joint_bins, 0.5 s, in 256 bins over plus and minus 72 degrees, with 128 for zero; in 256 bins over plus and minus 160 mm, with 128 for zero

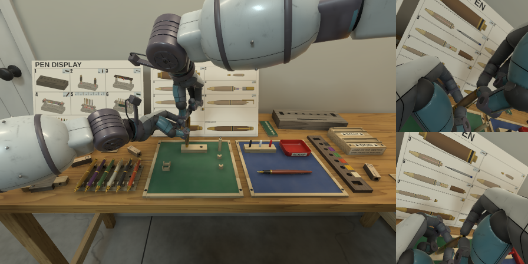R joints 152 20 -110 98 76 -83 102, 804 29 139, 0 0 -100, 91 -41 0, 0, tips 24 44 132, 27 70 135, 9 54 92. L joints 112 54 -83 111 51 -25 111, 809 31 83, 8 -90 -42, -99 -13 9, 0, tips 24 -43 133, 27 -71 136, 9 -55 79. Torso joints 275. Base. Head 0 32. Camera 269 -1 419, 85 0 -53, 0 -100 0

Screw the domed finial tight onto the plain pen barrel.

124 108 126 98 159 89 192 0 129 135 124 130 121 123 128 128 123 128 128 128 128 128 128 128 0 128 128 128 128 128 128 128 128 128 128 128 128 128 128 128
